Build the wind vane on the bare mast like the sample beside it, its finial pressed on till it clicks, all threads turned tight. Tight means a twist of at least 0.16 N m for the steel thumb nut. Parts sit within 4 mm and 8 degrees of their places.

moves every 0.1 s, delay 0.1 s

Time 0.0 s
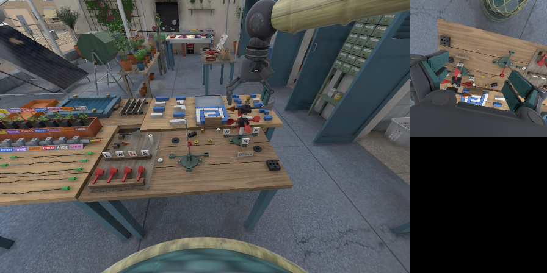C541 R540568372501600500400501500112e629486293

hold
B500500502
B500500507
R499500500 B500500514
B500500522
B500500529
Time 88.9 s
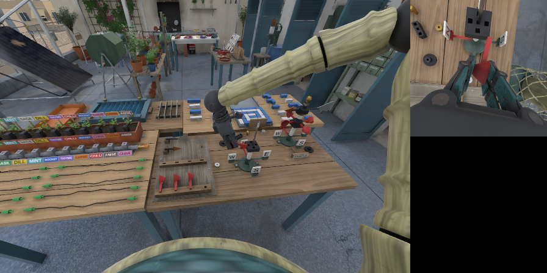C541 R537624379540592502505500400024e605505331

R511504508500491497500
hold
R500500500
R500500499
hold
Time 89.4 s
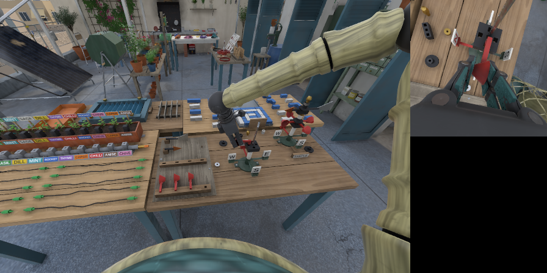C541 R541624381542591506513500401024e606505331

hold
R499504500500501500500
R498507501
R499509501500501499500
R499510500
R499509500
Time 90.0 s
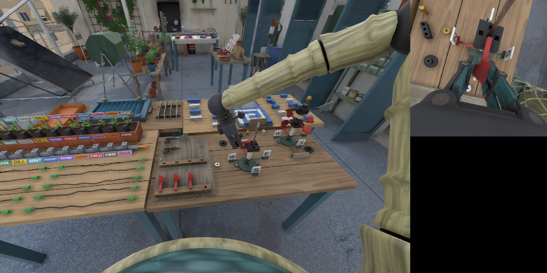C541 R540627381543590505512500401024e604506332

R500508500
Re504505502
R500501499
hold
hold
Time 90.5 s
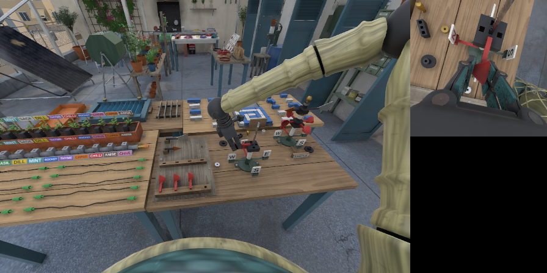C541 R540630381543590505512500401024e604508334

R499500500500500501516
hold
hold
hold
R498499500
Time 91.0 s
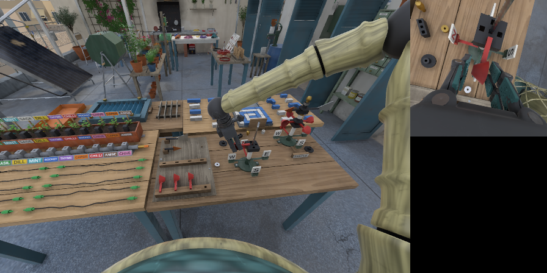C541 R540631381542590505512500401040e604508334

R488497498
R474494496500499500500
R457492494497494501500e472498510
R446493490494488502506e472504514
R448504485488476506500e484515516
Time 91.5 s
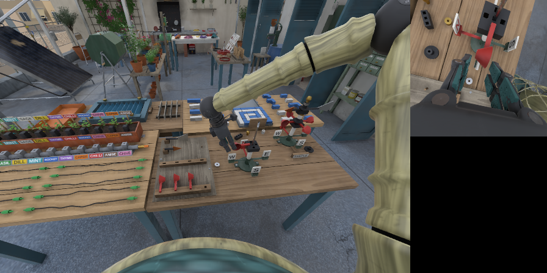C541 R526628379541591505518497402040e593507338

R456516481483464509500e498524516
R464521480483459511500e507531516
R467522480484458512500e512534516
R468522480486457513500e512536515
R468523480488456514500e511537514
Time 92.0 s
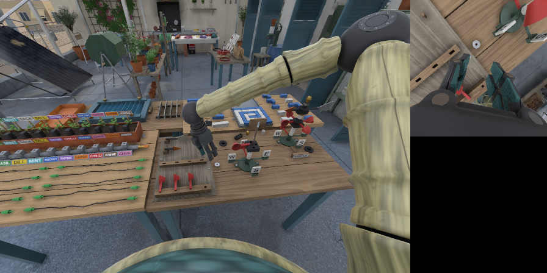C541 R505636369525597500573481434046e593520345

R468524480491457514500e508537514
R468525479493460514500e503537514
R473521482495469511500e499530511
R480515487497480507500e497521508
R490508493499490504500
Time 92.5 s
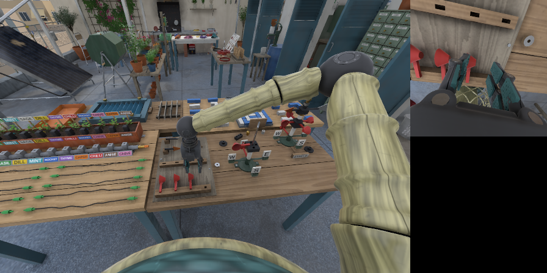C541 R488648358504600494600496504046e595538352

R497503497
hold
hold
R499507500
R499516499
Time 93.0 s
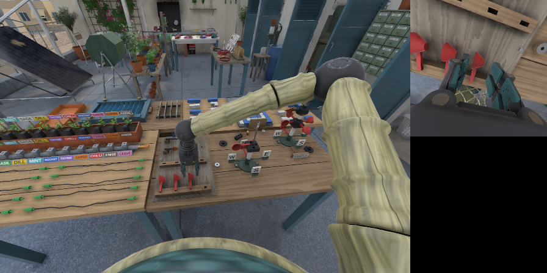C541 R485650356501600494599500513046e594541354

R499522499e496513505
R499523500e496514505
R500519500e496511504
R500512500e498508503
R500506499e499503501
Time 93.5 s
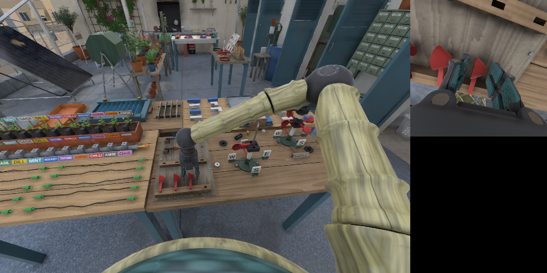C541 R485661356501600494599500513046e592547356

Re499501500
hold
R500499500500500500474
hold
hold
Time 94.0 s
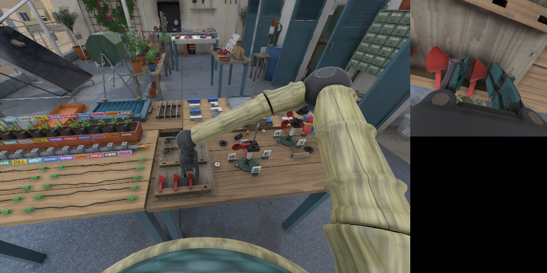C541 R485662356501600494599500513042e592547356

hold
hold
hold
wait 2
R499493500
R500484500500501500500
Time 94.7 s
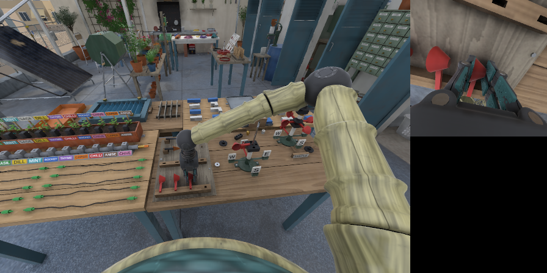C541 R485662356501600494599500513024e592547356

R502472498500504500500e508482493
R506463496501510499500e513478490
R517460490501523499500
R528462485500536498500
R534466484500542498500e533466474
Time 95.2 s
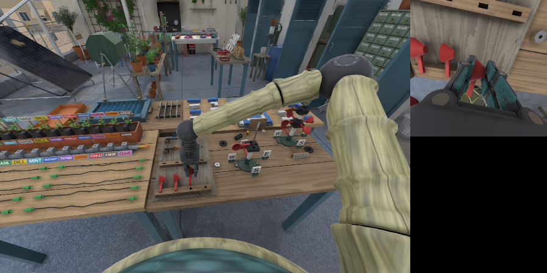C541 R490645353500600495599499486024e602532348

R534472485500543497500e532472474
R534477488500543497500e530476474
R534480490501543498500e529476472
R534482492501543498500e529477471
R534484494500543498500e528479470
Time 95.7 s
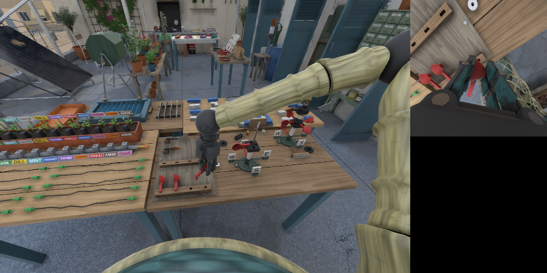C541 R509630347500600497557497418024e619518333

R535486497500543498500e527482470
R536487498500543498500e527484469
R536489501500543498500e526487470
R536491503501543498500e526490470
R537494507501543499500
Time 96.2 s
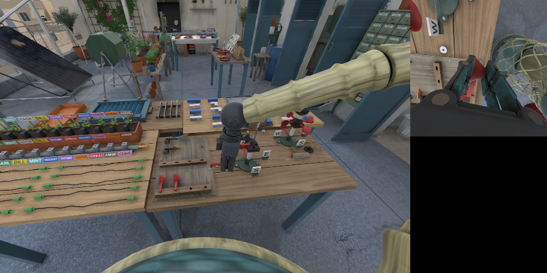C541 R529623346500600497478497403024e635511315

R538496511501543499500
R539498515500543499500e521496474
R539501518500543499500e520500477
R540505523501541499500e516502481
R538506525501538499500e513503486
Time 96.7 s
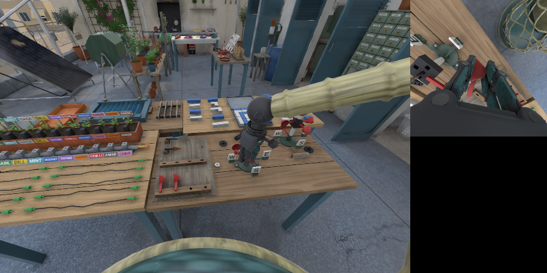C541 R551622354499600499413499450024e647510301

R530506522500529499500e508503492
R520506517500518499500e503502497
R509504509501509499500e500501500
R502500503
hold
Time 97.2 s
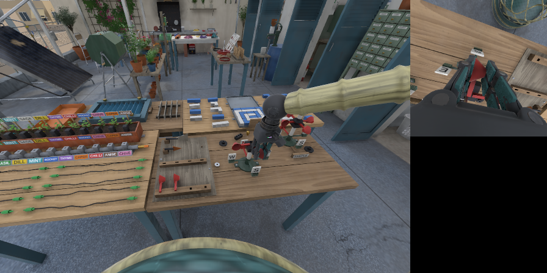C541 R563625362500600500401500488024e650511298

hold
R499505500
R499510500500501500500
R500512500
R501511501499499500500
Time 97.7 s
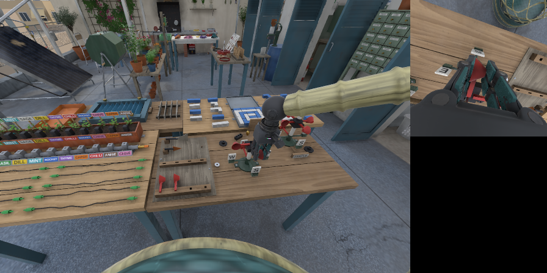C541 R563627362500600501401500488025e649511300

R501507501
hold
hold
R499499501499500500500
R499500501497500499500
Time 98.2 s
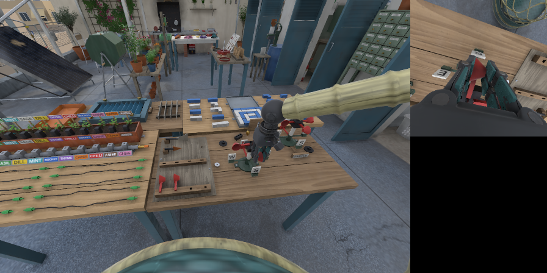C541 R564630362500600499401500487024e649512301

R499500501495500499500
R499500501495499500500
hold
hold
hold
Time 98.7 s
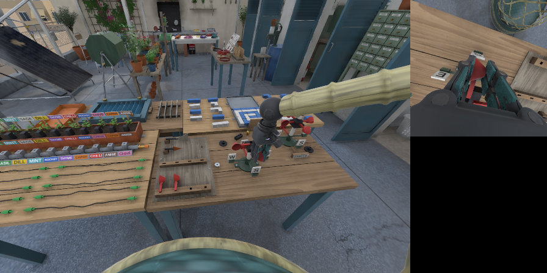C541 R563630363500600493401500487024e647512304

R499500500500500500516
hold
hold
hold
R500493499e502500497
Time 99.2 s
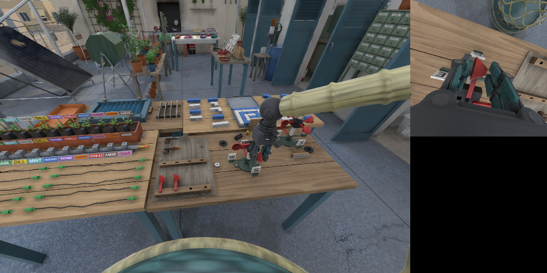C541 R563630363500600493401499487040e647512303

R500482499e503497492
R495469499499500499500e500490490
R487458499e494484492
R471464498498500500506e482480503
R453483496497500500500e466481522
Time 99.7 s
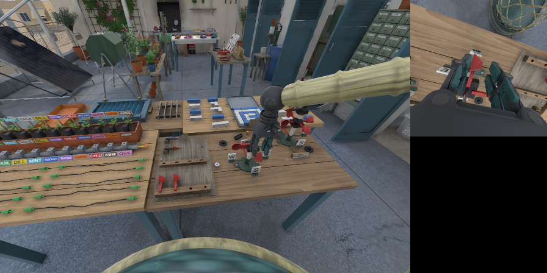C541 R559615362501600492401500487040e644506301

R442501496496500499500e455486536
R439513496495500499500e450492542
R441519495495500500500e449498542
R443522495496500500500e451503540
R443525496496500500500e449508540
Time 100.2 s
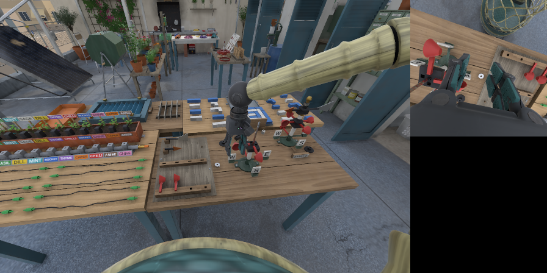C541 R528619360503599484401501487046e617502322

R443528496495500500500e448513539
R445529496495501500500e449517537
R446530496495501500500e449520535
R447531495495500501500e449523532
R446531496496500501500e450525528
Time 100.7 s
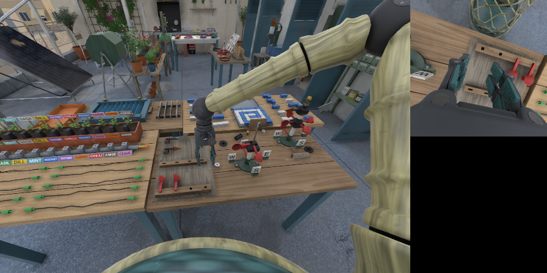C541 R498634357504597475401501487046e587511342

R447531496496500500500e450527526
R448529496497500500500e451528522
R455524497498500500500e459523516
R468517497499500501500
R481509498
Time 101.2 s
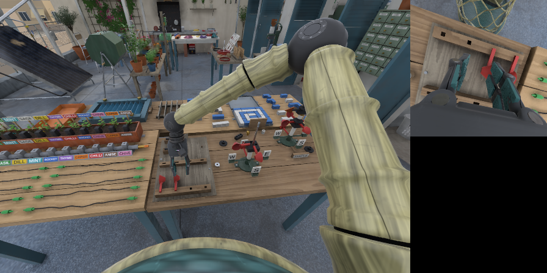C541 R471649355505595468401501486046e564523352

R493504500500501501500
R499501500
hold
R500500500
R500505501
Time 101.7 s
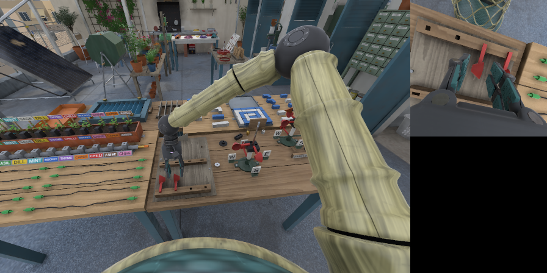C541 R468650354504595468401500487046e562524352

R501512502
R501519502e497511505
R500524502e495516507
R500522501e495514506
R500516500e496510504
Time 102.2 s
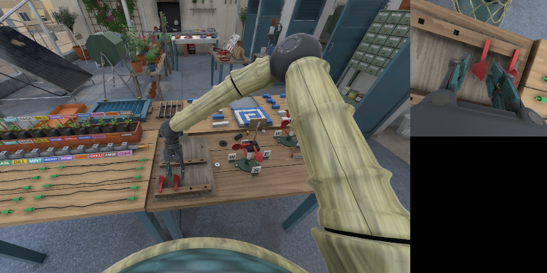C541 R468659355504595468401500487046e559531355

R500509500
hold
hold
R500500499500500500474
hold
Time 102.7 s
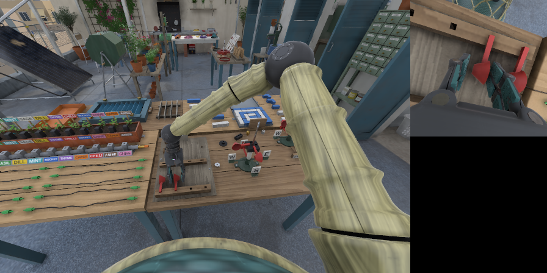C541 R468663355504595468401500487046e559532356

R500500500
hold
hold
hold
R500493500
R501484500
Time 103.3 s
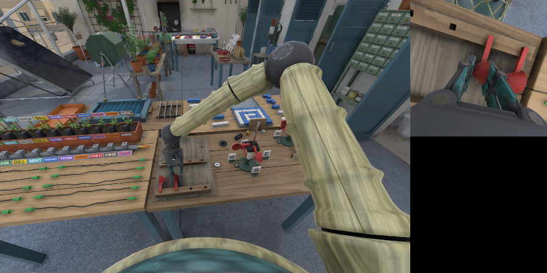C541 R468663355504595468401500488024e559531355

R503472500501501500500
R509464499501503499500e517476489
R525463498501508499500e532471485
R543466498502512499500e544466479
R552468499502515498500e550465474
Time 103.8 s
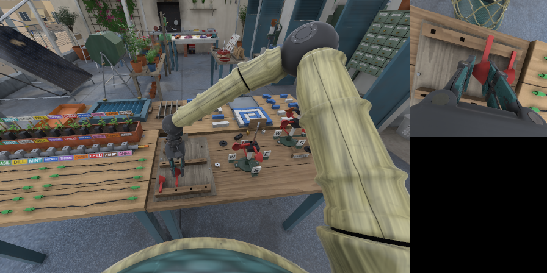C541 R474648355503595470400501494025e568520350

R553470499502517498500e550467471
R553473501503519498500e549469468
R555474502503521498500e549471465
R556475502502521498500e549475462
R555476503502521498500e547478460
